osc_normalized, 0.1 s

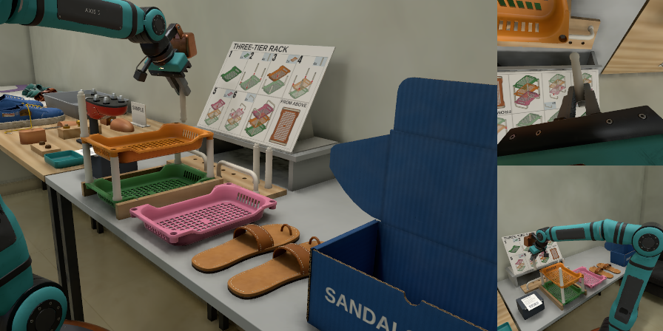R 526 304 1020, 53 33 -78, -53 85 0, 16. Base. Camera 91 -925 1195, 44 85 -29, 89 -46 1

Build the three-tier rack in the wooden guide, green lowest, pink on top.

[-0.040, -0.041, 0.013, 0.000, 0.000, 0.000, 1.00, 0.000, 0.000, 0.000]
